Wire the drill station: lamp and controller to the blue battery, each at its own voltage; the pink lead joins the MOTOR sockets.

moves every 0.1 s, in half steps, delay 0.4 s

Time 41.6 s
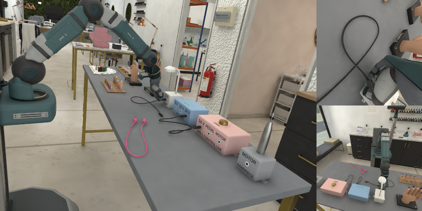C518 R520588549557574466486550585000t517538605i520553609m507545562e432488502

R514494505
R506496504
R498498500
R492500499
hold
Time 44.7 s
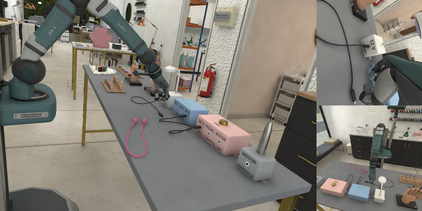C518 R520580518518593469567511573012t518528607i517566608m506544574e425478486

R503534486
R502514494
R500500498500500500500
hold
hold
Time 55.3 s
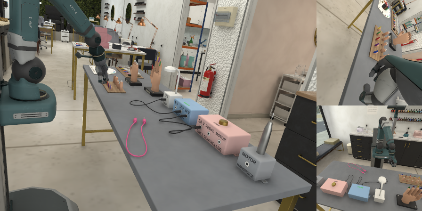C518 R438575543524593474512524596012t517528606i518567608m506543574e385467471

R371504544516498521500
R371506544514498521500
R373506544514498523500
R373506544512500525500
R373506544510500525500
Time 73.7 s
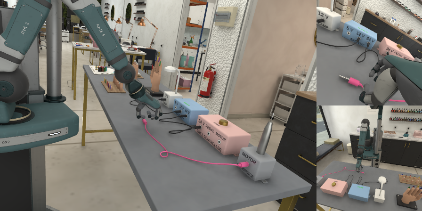C518 R505588475497598521599500514012t517528607i518566608m506544574e424472433

R498520504t501506498m500500497
R500512502t500496502i499503502m500500502
Rm500499503
R500502500m500500502
Rm500500502
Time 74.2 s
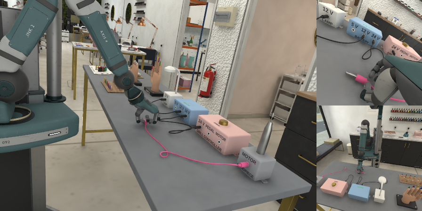C518 R504595478496598521599500516005t518533605i518562606m506544572e429474436

Rt500499500
hold
Rt500505500i501495500
hold
Rt500504500i501495500
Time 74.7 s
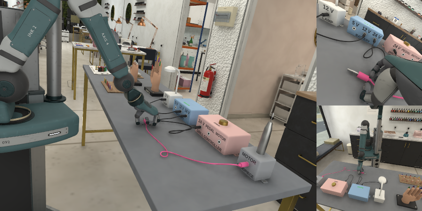C518 R504596478496598521599500516009t518530606i518564608m507543573e430475436

Rt500502500i500495500
Ri500495500
Rt500497500i500495500
Rt500499499i500499499
Rt500505498i501495497m500500497
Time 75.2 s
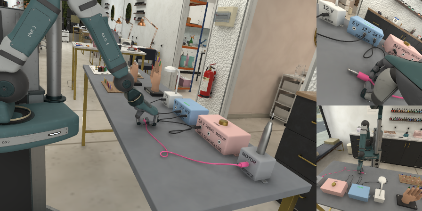C518 R504596478496598521599500516002t518534606i519559608m507543574e430475436

Rt501510496i502492495
Rt501510496m500500497
R500490500t501507497m500500497
R500476500t501507497m500500497
R502456496500502500500i500493497m500500497
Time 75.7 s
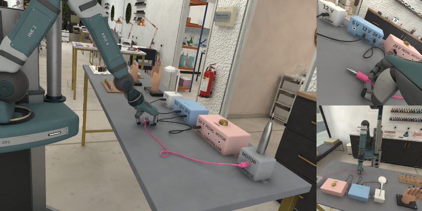C518 R504597478496598521599500516000t518535606i519554607m507543573e430475436

R509438491502506504500t501507496m500500497
R523432480505516508500t501508496i501492496m500500497
R538438469507526513500m500500497
R551450456510538519500t501509496m500500497
R562456445512546523500i502492496
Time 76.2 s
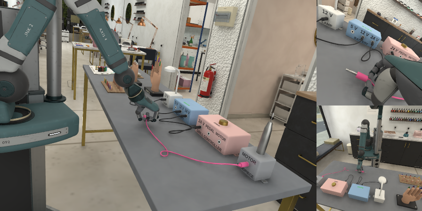C518 R504590477496598521599500515000t517537605i519553607m507543568e427473435

R567464437512550525500i502491495m500501498
R571476432512552525500
R571490430512554525500
R571502428512556525500
R570512426512556523500
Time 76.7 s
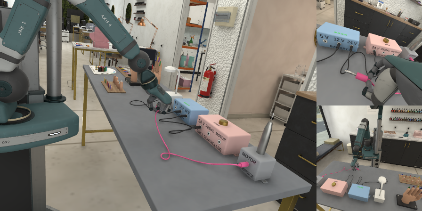C518 R515576468490594531598515486000t517537606i522553607m507543564e423471430

R570518424512556521500
R567520427512554521500
R563518431510552521500
R559522437508548519500
R556528447507542515500
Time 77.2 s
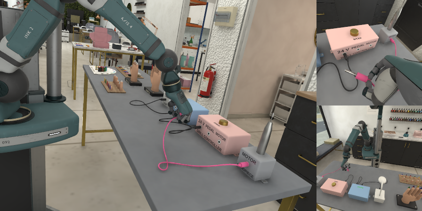C518 R533575451489587548575539446000t517537606i519553607m507544563e436477428

R545540464505530510500
R535552483502516506500
R522548496
R510526501
hold
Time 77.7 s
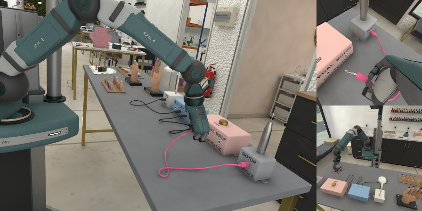C518 R549581437497582557539554425000t517537606i519553607m507544563e453488423

hold
hold
hold
R504500502501510508500
R510502503503520516500
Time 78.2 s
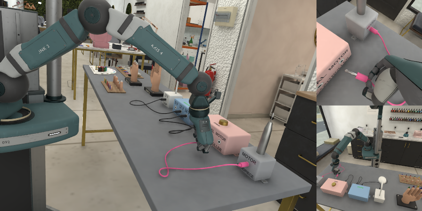C518 R552589436498581558534555424000t517537606i519553607m507544563e459494423

R517502507502524520500
R515502507502524520500
R513500507
R512500505500506504500
R510500503
R510500503
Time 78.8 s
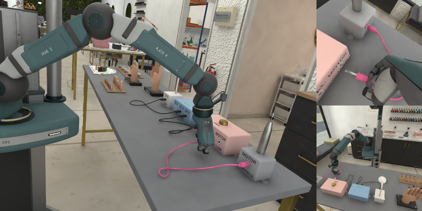C518 R554589436497580559521559422000t517537606i519553607m507544563e463499423

R510500505
R510500505
R513500507
R515500507
R515502509
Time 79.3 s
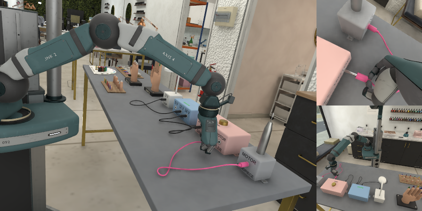C518 R557589438497580560512560421000t517537606i519553607m507544563e467504424

R517500509
R519498509
R517500509
R519498511
R523496512
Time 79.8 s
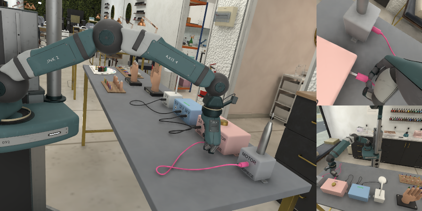C518 R560589439497580560512560421000t516537606i519553607m507544563e469508425

R523498512
R519496513
hold
hold
R508498503
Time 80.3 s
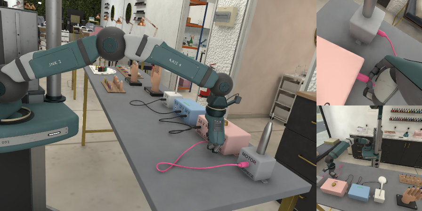C518 R564589441497580560512560421000t515538605i519553608m507544563e472513426

R502500500
R496502496
R492502495
R492502495
hold
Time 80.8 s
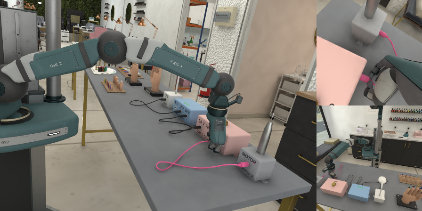C518 R565589441497580560511560421000t514538605i519554608m507544563e473514426

R496500496
hold
Rt502509496i502491495m500501500
R498500498t501503499i500498497m500500502
R500500498t500491501i499512500m500499507
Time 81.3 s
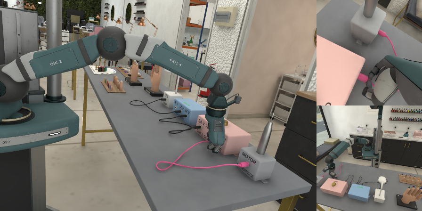C518 R564589441497580560513560421000t517537605i519553607m507544563e471512426

Rt500484501i498520500m500499506
R498496496t499484501i497521500m499500508
R491482487500502500500t499488501i498512500m499500506
R478462470500506500500t499495500
R459440459500508500500m500500502
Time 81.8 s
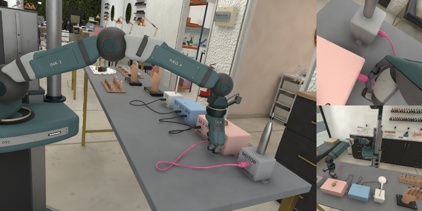C518 R564589441497580560512560421003t517533606i518558607m507544567e472512426

R440424456500508500500t500500499
R429416459500506500500
R425416462500506502500
R427422468500504502500
R438434473500504502500
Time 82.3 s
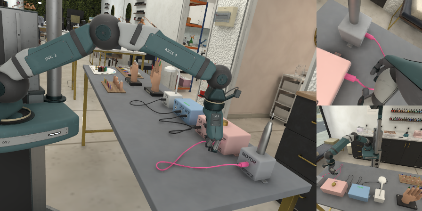C518 R558581434500580560509560420025t516519607i516575607m506543574e467504423

R461458483
hold
hold
hold
hold
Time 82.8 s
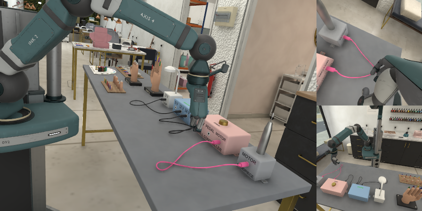C518 R541561426503580560506560420025t516519606i516575607m506544574e449485420

hold
hold
hold
hold
hold
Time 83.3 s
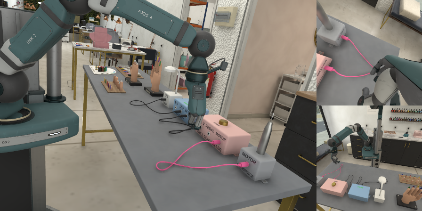C518 R540561426502580560505560420025t516519606i516575607m506544574e447483419

hold
hold
hold
hold
hold
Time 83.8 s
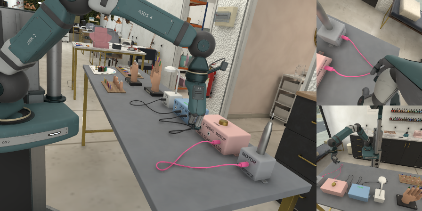C518 R540561426502580560505560420025t516519606i516575607m506544574e447483419

done
